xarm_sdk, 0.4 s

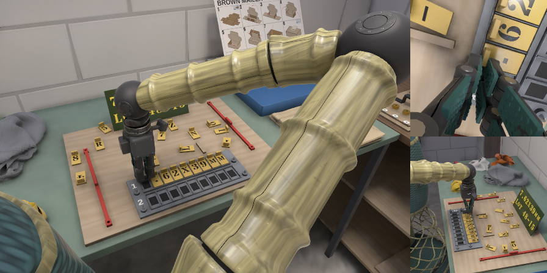R 538 -23 48, 0 0 -100, -79 -62 0, 6. Base. Camera -9 -295 632, 78 15 -61, 21 -98 2
arm.set_servo_cartesian([537.6, -22.9, 48.0, 180.0, -0.1, -51.8])
arm.set_gripper_position(48)
base.move(0.0, 0.0, 0.0)

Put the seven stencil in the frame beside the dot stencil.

arm.set_servo_cartesian([537.7, -22.9, 49.7, 180.0, -0.1, -51.8])
arm.set_gripper_position(121)
base.move(-0.1, 0.0, 0.0)
